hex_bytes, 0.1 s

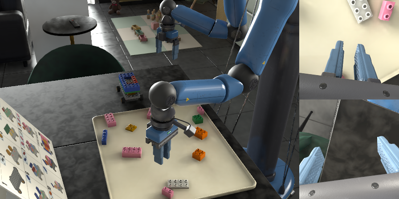R 76 702 1529, -1 100 0, 70 1 -71, 94. L 31 715 803, 0 100 0, -64 0 -77, 22. Base. Camera 1542, -1 53 85, 100 1 0

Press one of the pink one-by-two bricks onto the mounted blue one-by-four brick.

8008008008008008000008BC8AB8177FF8037C8C32800800800
